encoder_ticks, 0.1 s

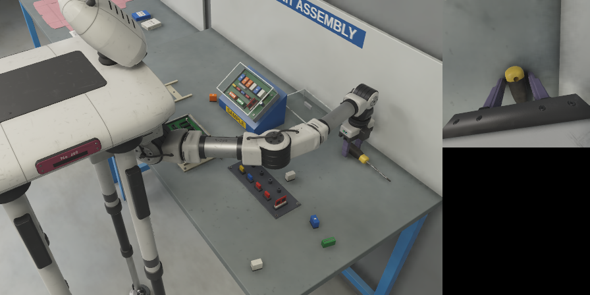R joints 50 94 -88 56 -89 94 -83, 859 -244 12, 0 0 -100, 100 0 0, 49. Torso joints 554. Base. Camera -113 -919 1044, 40 62 -68, 83 -56 -1
2613,3113,1052,2690,1040,3121,1103,49,554,0,0,2048

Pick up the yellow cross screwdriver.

2614,3112,1052,2690,1040,3121,1098,9,554,0,0,2048
